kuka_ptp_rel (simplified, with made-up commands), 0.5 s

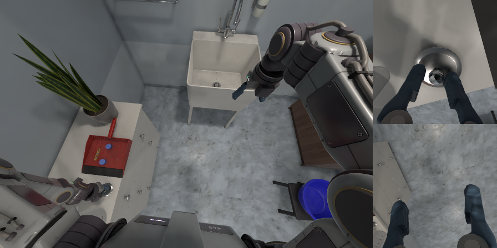R joints 149 -4 4 71 -7 -78 11, 467 -173 1239, 0 0 -100, 0 -100 0, 72. L joints 125 57 -42 124 -6 15 -19, 80 432 851, -8 3 -100, 74 -66 -8, 25. Torso joints 567. Base. Camera 216 6 1584, 36 4 -93, 11 -99 0

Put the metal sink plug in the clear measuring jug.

L: PTP_REL {A1 0.15, A2 -0.20, A3 -0.18, A4 0.25, A5 -0.07, A6 0.06, A7 0.05}
L: GRIP(11.1)
